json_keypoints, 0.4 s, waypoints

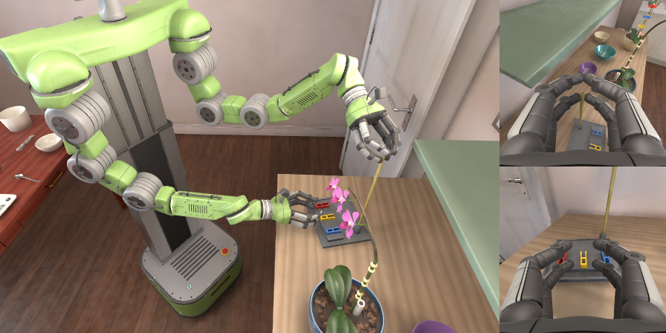R 592 182 82, 62 75 -22, 77 -64 0, 30, tips 18 -23 146, 18 23 146, -18 23 146, -18 -23 146. L 726 235 351, 79 -41 -47, -46 -89 0, 0, tips 18 7 146, 18 -6 146, -18 -10 147, -18 10 147. Base. Camera 851 -373 826, -51 53 -68, 75 66 -5
{"right": {"points": [517.2, 91.7, 108.7, 572.7, 197.7, 82.3, 611.1, 165.8, 82.2], "thumb": [18.4, -22.8, 146.5], "index": [18.4, 23.1, 146.1], "middle": [-18.4, 22.7, 146.4], "ring": [-18.4, -22.5, 146.4]}, "left": {"points": [631.6, 283.7, 407.0, 721.3, 226.2, 350.9, 730.4, 244.0, 350.9], "thumb": [18.4, 7.3, 146.0], "index": [18.4, -5.6, 146.1], "middle": [-18.4, -10.0, 146.7], "ring": [-18.4, 10.1, 146.6]}, "base": [0.0, 0.0, 0.000]}

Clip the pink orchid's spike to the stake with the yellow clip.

{"right": {"points": [533.2, 108.9, 82.3, 588.8, 215.0, 56.5, 627.2, 183.2, 56.6], "index": [18.4, 23.4, 146.2], "middle": [-18.4, 23.4, 146.2], "ring": [-18.4, -22.4, 146.2]}, "left": {"points": [634.6, 276.5, 467.3, 724.3, 219.0, 411.2, 733.4, 236.8, 411.1], "thumb": [18.4, 5.7, 144.9], "index": [18.4, -1.4, 144.4], "middle": [-18.4, -4.2, 144.6], "ring": [-18.4, 4.2, 144.5]}}
